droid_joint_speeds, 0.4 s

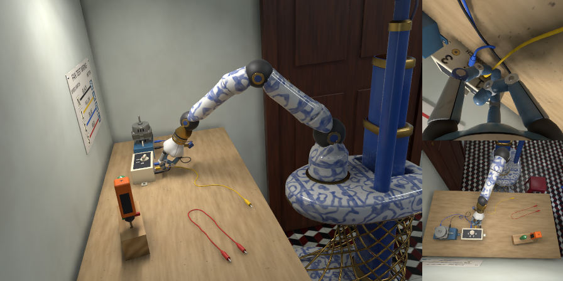R joints 9 39 -15 91 19 17 -129, 673 -231 32, 52 -24 -82, 1 96 -28, 9, tips 0 -10 143, -18 -10 95, 4 5 141. Torso joints 414. Base. Camera 613 1056 664, -11 -91 -39, -98 16 -10

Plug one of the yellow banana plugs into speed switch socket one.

[-0.05, 0.01, -0.07, -0.02, 0.12, 0.03, -0.09, 0.93, 0.000, 0.000, 0.000, 0.000, 0.000, 0.000, 0.000, 0.000, 0.000, -0.003, 0.000, 0.000, 0.000]
